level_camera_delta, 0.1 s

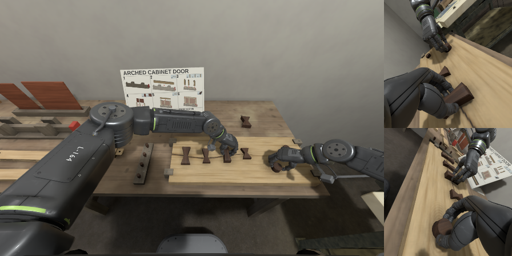R 350 527 262, 0 100 2, -86 -1 51, 30, tips 12 17 104, 19 58 105, 6 59 105, -9 35 48, -18 35 43. L 154 528 325, 0 100 -3, -100 0 -1, 18, tips 13 -23 105, 20 -53 106, 5 -54 105, -8 -36 47, -18 -35 43. Base. Head 0 48. Camera 583, 0 74 67, 100 0 0

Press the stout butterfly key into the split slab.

R500501500500500500485t501509499i500497499m500496499r500500500l500500500 L500500500500500500485t500490497i499506498m501504499r500500500l500500500 B500500500 E500499
